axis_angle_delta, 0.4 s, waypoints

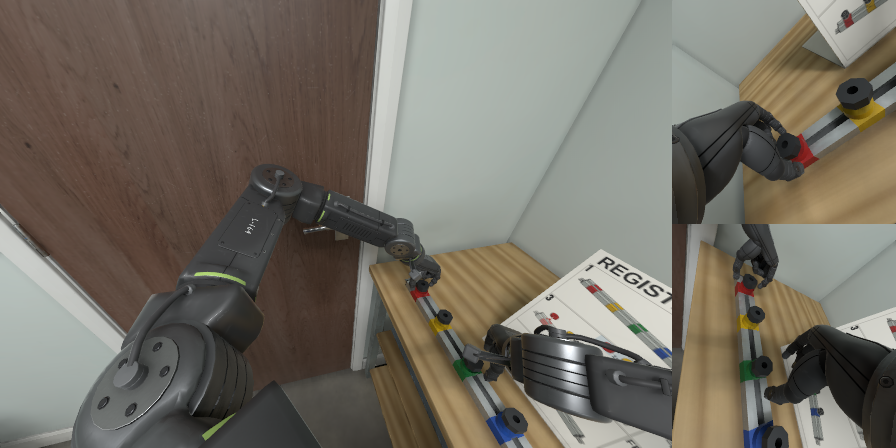R 462 5 93, 0 -1 -100, 96 29 0, 30, tips 12 10 105, 12 69 105, 5 37 62, -8 34 55, -18 33 49. L 578 191 52, -1 0 -100, -86 51 1, 30, tips 13 -10 104, 12 -68 106, 5 -37 62, -8 -34 55, -17 -33 50. Base. Camera 116 63 549, 57 59 -57, 71 -70 0

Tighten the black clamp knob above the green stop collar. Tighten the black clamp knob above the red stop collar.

right position: -1.4 -2.2 -0.2; rotation: 0.01 0.02 1.00 38.1; gripper: 3.0; thumb: 0.0 0.0 0.0; index: 0.1 0.0 0.1; middle: 0.0 0.0 -0.1; little: 0.0 0.0 0.0
left position: 0.2 -0.1 0.2; rotation: -0.01 -0.01 1.00 36.1; gripper: 2.2; thumb: -0.1 -0.8 0.0; index: 0.0 0.7 0.0; middle: -0.1 0.0 -0.1; little: 0.0 0.0 0.0
base: 0.0 0.0 0.0
